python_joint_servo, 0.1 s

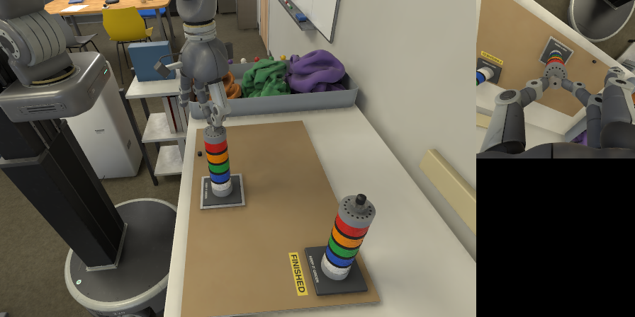R joints 28 19 2 112 -16 58 -157, 495 -220 282, 0 0 -100, -43 90 0, 22, tips 0 -25 176, 30 103 173, 0 21 178, -30 98 175. Torso joints 844. Base. Camera 520 -766 626, 4 75 -67, 99 -10 -5
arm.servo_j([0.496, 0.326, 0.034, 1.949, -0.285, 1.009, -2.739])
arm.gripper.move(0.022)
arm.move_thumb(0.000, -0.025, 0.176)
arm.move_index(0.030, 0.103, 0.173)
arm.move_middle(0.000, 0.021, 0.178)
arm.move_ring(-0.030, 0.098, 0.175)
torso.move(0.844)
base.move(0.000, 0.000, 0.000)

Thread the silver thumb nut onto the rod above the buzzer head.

arm.servo_j([0.497, 0.334, 0.034, 1.953, -0.282, 0.995, -2.734])
arm.gripper.move(0.008)
arm.move_thumb(0.000, -0.018, 0.174)
arm.move_index(0.030, 0.107, 0.170)
arm.move_middle(0.000, 0.010, 0.174)
